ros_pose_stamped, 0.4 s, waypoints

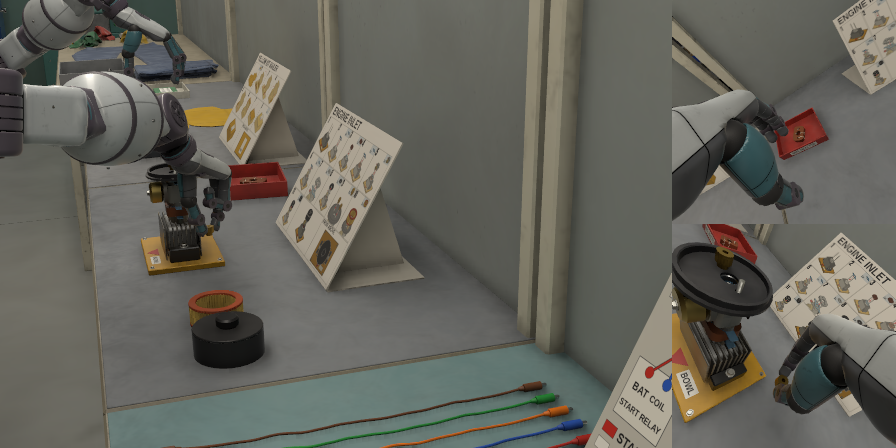R 632 -218 102, 0 1 -100, 85 53 0, 3, tips 22 43 153, 24 76 154, 9 55 79. L 615 337 305, 0 0 -100, -100 5 1, 80, tips 21 -8 153, 34 -108 155, 9 -108 154. Base. Camera 382 -1827 628, 28 91 -31, 95 -31 -3
right_pose: {position: {x: 0.6318, y: -0.2177, z: 0.1019}, orientation: {x: -0.487, y: -0.873, z: -0.003, w: 0.001}}
right_gripper: {position: 0.0029}
right_thumb: {thumb_x: 0.0217, thumb_y: 0.0427, thumb_z: 0.1526}
right_index: {index_x: 0.0242, index_y: 0.0764, index_z: 0.1544}
right_middle: {middle_x: 0.0085, middle_y: 0.0555, middle_z: 0.0787}
left_pose: {position: {x: 0.6146, y: 0.3367, z: 0.3052}, orientation: {x: 0.690, y: -0.724, z: -0.003, w: 0.000}}
left_gripper: {position: 0.0796}
left_thumb: {thumb_x: 0.0211, thumb_y: -0.0082, thumb_z: 0.1533}
left_index: {index_x: 0.0336, index_y: -0.1082, index_z: 0.1545}
left_middle: {middle_x: 0.0091, middle_y: -0.1083, middle_z: 0.1544}
base: {forward: 0.0000, left: 0.0000, turn_left: 0.000}

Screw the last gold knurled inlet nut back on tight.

right_pose: {position: {x: 0.6155, y: -0.1699, z: 0.2281}, orientation: {x: -0.403, y: -0.915, z: 0.000, w: 0.005}}
right_gripper: {position: 0.0000}
right_thumb: {thumb_x: 0.0228, thumb_y: 0.0538, thumb_z: 0.1494}
right_index: {index_x: 0.0258, index_y: 0.0651, index_z: 0.1512}
right_middle: {middle_x: 0.0085, middle_y: 0.0555, middle_z: 0.0785}
left_pose: {position: {x: 0.6145, y: 0.3368, z: 0.3053}, orientation: {x: 0.690, y: -0.724, z: -0.003, w: 0.000}}
left_gripper: {position: 0.0795}
left_thumb: {thumb_x: 0.0212, thumb_y: -0.0079, thumb_z: 0.1533}
left_index: {index_x: 0.0341, index_y: -0.1083, index_z: 0.1545}
left_middle: {middle_x: 0.0091, middle_y: -0.1084, middle_z: 0.1545}
base: {forward: 0.0000, left: 0.0001, turn_left: 0.000}
